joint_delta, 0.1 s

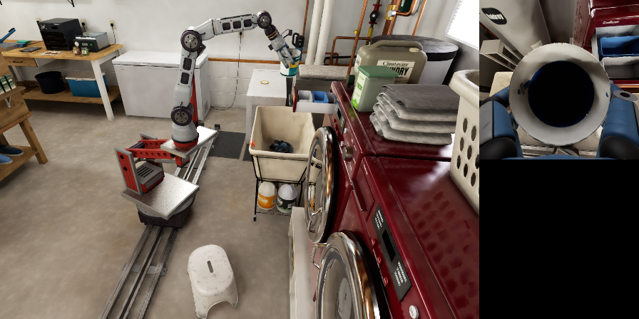R joints -32 7 74 0 61 99, 811 329 1362, 51 33 -80, 43 -90 -9, 88, tips 19 -52 147, 18 53 147, -18 51 147, -18 -50 146. Torso joints 374. Base. Camera 1354 -1131 1785, -41 70 -58, 86 51 1

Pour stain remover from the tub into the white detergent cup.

R514520481495500582485t500533496i500447487m500448487r500552487 B500500500
